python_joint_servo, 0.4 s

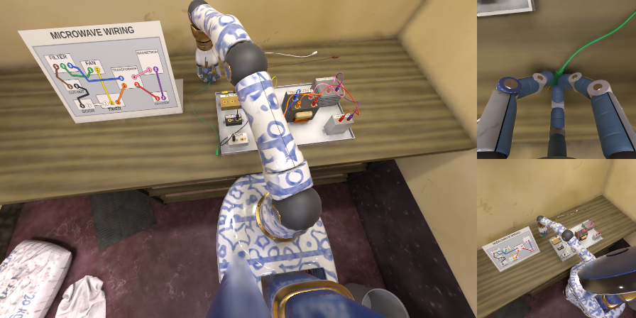R joints -16 58 4 47 -3 75 -37, 658 187 865, 0 1 -100, 56 83 1, 6, tips 0 -13 146, 6 7 145, -8 7 145. Torso joints 454. Base. Head -7 66. Camera -1 144 1455, 41 -5 -91, -12 -99 0
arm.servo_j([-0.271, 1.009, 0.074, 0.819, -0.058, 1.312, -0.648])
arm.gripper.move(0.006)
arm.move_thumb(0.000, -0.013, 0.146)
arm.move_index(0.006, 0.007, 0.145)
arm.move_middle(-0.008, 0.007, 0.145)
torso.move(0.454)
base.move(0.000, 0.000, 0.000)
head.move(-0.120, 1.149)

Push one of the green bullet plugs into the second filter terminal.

arm.servo_j([-0.270, 1.014, 0.074, 0.822, -0.059, 1.313, -0.648])
arm.gripper.move(0.035)
arm.move_thumb(0.000, -0.024, 0.147)
arm.move_index(0.023, 0.013, 0.147)
arm.move_middle(-0.023, 0.013, 0.147)
